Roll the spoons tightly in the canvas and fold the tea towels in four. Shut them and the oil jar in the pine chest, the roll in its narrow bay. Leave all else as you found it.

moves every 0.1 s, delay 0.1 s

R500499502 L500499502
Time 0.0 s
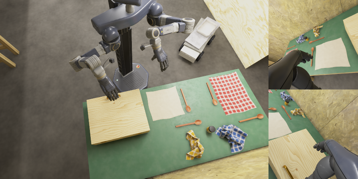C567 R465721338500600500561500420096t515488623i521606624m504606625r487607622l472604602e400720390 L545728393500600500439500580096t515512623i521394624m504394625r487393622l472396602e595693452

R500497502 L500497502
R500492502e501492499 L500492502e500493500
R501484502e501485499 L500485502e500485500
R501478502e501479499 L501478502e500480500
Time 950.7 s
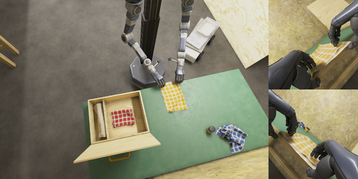C567 R564800386535581453548441435035t515523624i521572626m504574625r487575622l472577610e485758486 L598800395492581442511559580036t515477624i521427625m504426625r488427622l473425609e620757520

R500502501t500498500m500498500 L499500499t500497500i500503500m500501500r500504500l500505500
Rt500498500i500501500m500501500r500494500l500494500 L499501499t501492499i500505500m500502500r500503500
R500501500t501505499i500497499m500499500r500494500l500494500 L499501500t500499500i500499500m500501500r500503500l500503500
Rt500501500i500498500r500496500l500496500 L500500500t500493499i500503500m500503500r500503500l500503500
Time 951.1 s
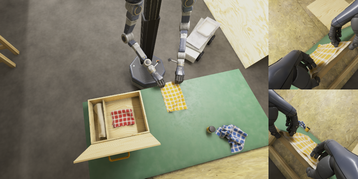C567 R564801386534581453548442435031t515525624i521570625m504573625r487569622l472571610e486758485 L598801394492581442511559580026t516471624i521432625m504429625r488432622l473430609e619757519

Rt501507499i500496499m500498500r500498500l500498500 Lt499503500i500500501r500499500l500499500
Rt501512497i500492498m500496499r500498500l500498500 Lt500497500i500503500m500501500r500502500l500502500
Rt500497501i500502500m500499500r500504500l500504500 Lt501492498i500505498m500502499r500503500l500503500
Rt499492502 Li500505498
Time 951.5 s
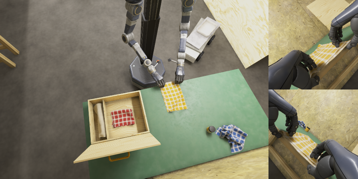C567 R565801386534581453548442435018t516533622i521565624m504570624r487567622l472569610e486758485 L598801394492581442511559580021t516469623i521434625m504431625r488434622l472432609e619757518

Ri500507502 Lt500496499i500502500r500503500
R500500501i500503501 L500500501t499502501i500499501l500501500
Ri500501500 Lt499504502m500500501l500501500
R499500501 L500501501t499504501r500501500
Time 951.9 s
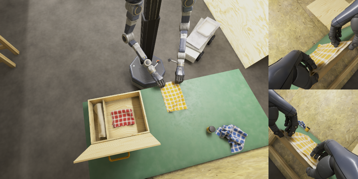C567 R565801386535581453548442435032t515523625i521571626m504570625r487571622l472573610e487758486 L598801394492581442511559580016t516465623i521436625m504432624r488437622l472434609e619757518

R499500501 Lr500501500l500502500
L499501502m500501500r500502500
R500500501
R500501501 Lt500501501
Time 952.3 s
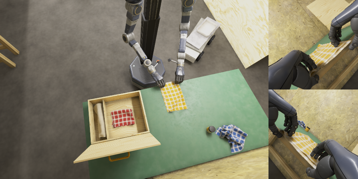C567 R565801386534581453548442435032t515523625i521571625m504571625r487571622l472573610e488758486 L598801394492581442511559580020t515468623i521435625m504432625r488439622l472437609e619757518

hold
R499501501 L500501501
R499501501m500499501 Lt500505500i500497500m500499500r500492500l500493500
Li500496501
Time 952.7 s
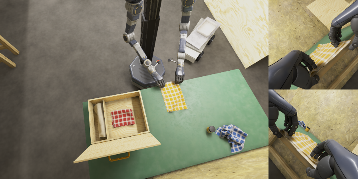C567 R565802386535581453548441435033t515523625i521571625m504571625r487571622l472573610e489758487 L598801394492581442511559580021t515469624i521435625m504432625r488439622l472436609e619757518

R500499501 L500499501
Ri500499500 Lt500502500i500497501
R499500500 Li500499500m500501500
Li500501500
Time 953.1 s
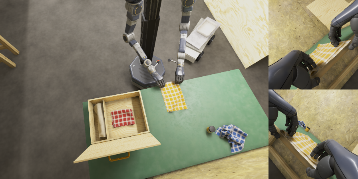C567 R565801386534581453548441435032t515523625i521571625m504571626r487571622l472573610e488758487 L598801394492581442511559580028t515474624i521431626m504431625r488431622l472430609e619757518

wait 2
Rt500501499i500499500m500498499r500499500l500499500 L500500501499500500500i500501500m500501500r500501500
R500501501499500499500t500501500 L499501501498500500500
R500501502498500498500t500503499i500499500r500494500l500494500 L499501501498500500500t500498500i500503499r500507500l500506500
R500500503498500498500t501509499i500497500m500497500 L500500502498500500500t501493499i500505499m500502500
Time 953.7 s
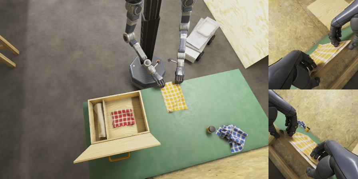C567 R565802386535580452547440435031t515524624i521570625m504570625r487570622l472572610e494759491 L598801394492580440511560579027t515474624i521432626m504432625r488432622l472430609e619758519

R500500503498500499500t500501500i500499500m500499500r500496500l500496500 L500501503498500500500t500498500i500503500m500501500r500504500l500504500
R500500502498500499500t501507498i500496499m500498499r500498500l500498499 L499501502498500500500t501492498i500506499m500503499r500502500l500503500
R500500502498500499500t500498501i500499500m500499500 L499501502498500500500t500501500i500501500m500501500r500500499l500501500
R500500502498500499500t500506499i500496499m500497499r500498500l500499500 L499501502498500501500t500495499i500504499m500503499r500502500l500502500
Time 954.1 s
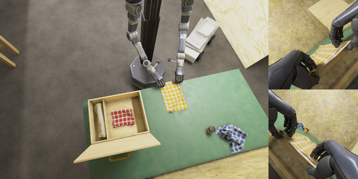C567 R565802386537578449546437437023t516530623i521568625m504569625r487565622l472567609e497759493 L598801394492578438511563577019t516468623i521435625m504434625r488438622l472436609e618758519

R500500502498500499500t499496501i500501500m500501500r500499500 L499501502498500501500t500502501i500502500m500501500r500501500
R500501502499500498500t500505499i500496500m500498500r500499500l500499500 L499500502498500500500t500494499i500506499m500502500r500502500
R499501502499500498500t501512496i500493498m500496499r500499500 L499500502498500500500t500502501i500501500m500501500r500499500l501499500
R499500502498500499500t502519494i500489497m500494498 L499501502498500500500t500493498i500506498m500503499r500501500l500501500
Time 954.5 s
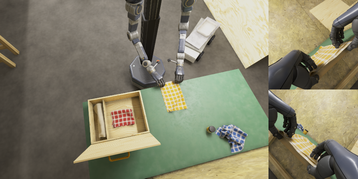C567 R565802386538576448545435439023t515530624i521568625m504569625r487564622l472566609e497759493 L598801394491576435510565575018t515467623i521436626m504434625r488439622l472437609e617758520

R499500502498500499500t499496501i500499500m500498500r500501500l500501500 L499501502498500500500t501487496i499509497m500505498r500502500l500502500
R500500502498500499500t499492503m500501501r500499500l500499500 L499501502498500500500t501486495i499510497
R500501502498500499500t500499501i500497500m500499500 L499501502498500500500t501488496i499510497m500504499
R500500502498500499500t502514496i500491498m500496499r500498500l500498500 L499501502498500500500r500501500l500501500
